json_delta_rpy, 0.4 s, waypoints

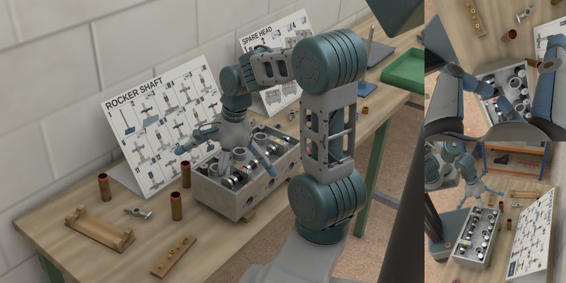R 259 -380 169, 14 -4 -99, 1 -100 4, 14, tips 0 -17 128, 123 0 139, 0 17 128, -123 0 139. Base. Camera 72 556 908, 19 -80 -57, -98 -22 -1

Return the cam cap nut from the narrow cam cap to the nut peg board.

{"arm": {"position": {"x": -13.5, "y": -49.5, "z": -15.5}, "rotation": {"roll": 2.3, "pitch": -3.8, "yaw": -24.9}, "thumb": {"thumb_x": 0.0, "thumb_y": 0.1, "thumb_z": -0.2}, "index": {"index_x": 1.0, "index_y": 0.0, "index_z": -0.7}, "middle": {"middle_x": 0.0, "middle_y": 0.0, "middle_z": 0.2}, "ring": {"ring_x": -0.6, "ring_y": 0.0, "ring_z": -0.7}}, "base": {"forward": 0.2, "left": 0.0, "turn_left": 0.0}}
